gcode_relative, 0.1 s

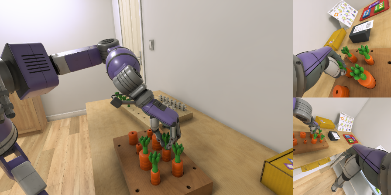R 354 15 283, 0 0 -100, 100 0 0, 96, tips 15 -12 123, 21 106 124, 4 106 125, -13 107 122. L 595 303 103, 4 6 -100, -98 -18 -5, 1, tips 15 -38 124, 24 -55 125, 4 -53 124, -11 -43 55. Base. Camera 781 -59 391, -53 78 -32, 84 55 -5

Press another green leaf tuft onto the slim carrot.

T2 G91 G1 X0.1 Y-0.6 Z-4.0 A0.0 B0.0 C0.0 S0.0
